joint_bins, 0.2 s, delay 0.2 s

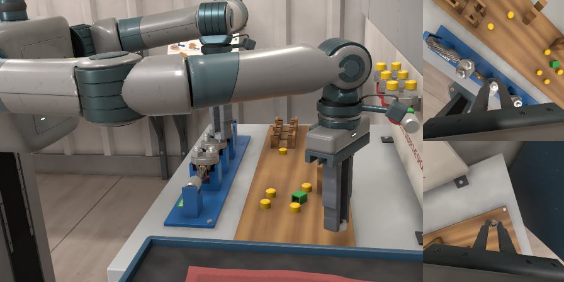R joints 93 22 -90 44 -89 93 -132, 808 -270 53, 0 0 -100, -43 -90 0, 23. L joints 98 21 -87 107 -82 93 -43, 539 32 98, 1 0 -100, 77 -63 0, 23. Torso joints 612. Camera 818 -1006 447, -27 91 -33, 96 26 -6

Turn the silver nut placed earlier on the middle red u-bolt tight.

128 128 128 128 128 128 128 2 126 127 130 127 127 130 43 0 128
